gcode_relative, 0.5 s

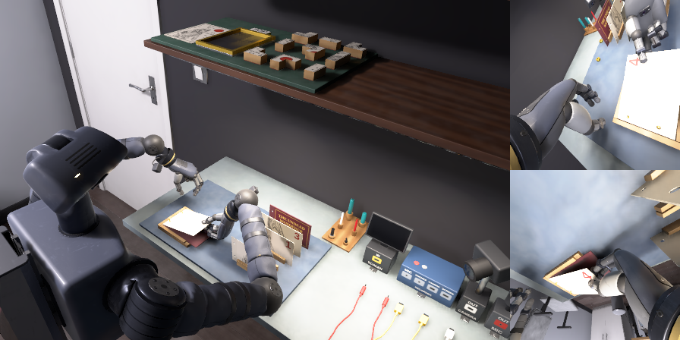R 477 119 74, -33 89 -30, 1 -32 -95, 0, tips 15 42 124, 24 53 125, 6 54 125, -10 43 56, -22 42 51. L 526 273 102, 0 0 -100, -77 64 0, 32, tips 15 -23 125, 24 -70 125, 6 -70 125, -10 -40 67, -21 -39 59. Base. Camera -145 -678 1002, 60 56 -57, 69 -72 3

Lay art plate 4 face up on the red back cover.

T1 G91 G1 X0.8 Y-10.7 Z-12.3 A-14.5 B-1.3 C0.1 S6.7
T1 M100 (thumb) -1.6 -21.1 5.4
T1 M100 (index) 1.8 13.0 2.3
T1 M100 (middle) 0.5 13.6 3.7
T1 M100 (ring) 0.0 -0.6 1.1
T2 G91 G1 X0.0 Y0.0 Z0.0 A0.0 B0.0 C0.0 S32.4
